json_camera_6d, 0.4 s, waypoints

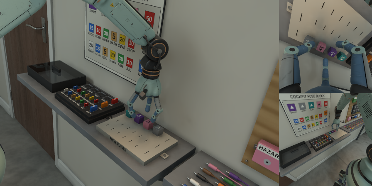R 20 76 919, -11 89 44, -70 -39 60, 64, tips 0 -40 147, 35 20 147, -35 20 147. Base. Camera 552, 11 -89 -44
{"arm": {"position": [0.020, 0.076, 0.919], "rotation": [-0.707, 0.237, -0.666, -0.698, -0.385, 0.604], "gripper": 0.064, "thumb": [0.000, -0.040, 0.147], "index": [0.035, 0.020, 0.147], "middle": [-0.035, 0.020, 0.147]}, "base": [0.000, 0.000, 0.000]}

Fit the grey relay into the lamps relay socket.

{"arm": {"position": [0.061, 0.093, 0.912], "rotation": [-0.698, 0.245, -0.673, -0.708, -0.379, 0.596], "gripper": 0.063, "thumb": [0.000, -0.040, 0.147], "index": [0.034, 0.020, 0.147], "middle": [-0.034, 0.020, 0.147]}, "base": [0.000, 0.000, 0.000]}
